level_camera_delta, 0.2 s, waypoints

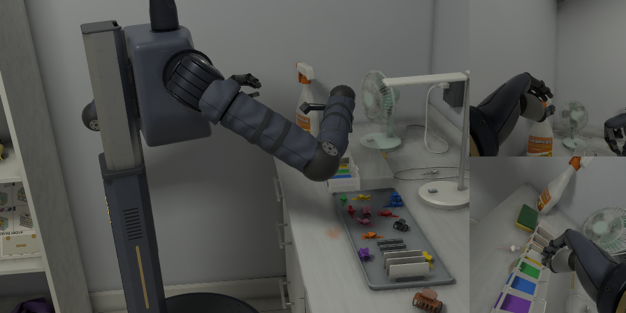R 256 669 1587, 5 100 6, 7 -6 100, 0, tips 15 41 125, 23 53 126, 6 54 125, -10 42 56, -22 42 51. L 28 521 1758, 98 13 -16, -20 86 -48, 15, tips 15 -32 124, 21 -62 125, 4 -62 125, -13 -62 121, -28 -64 109. Base. Camera 753, -3 39 92, 100 8 0

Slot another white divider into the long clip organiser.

R501503500500500502500t501512496i499493497m499494497r500499500l501499500 L500500500500500500501t501500500m500500500l500500500 B500500500
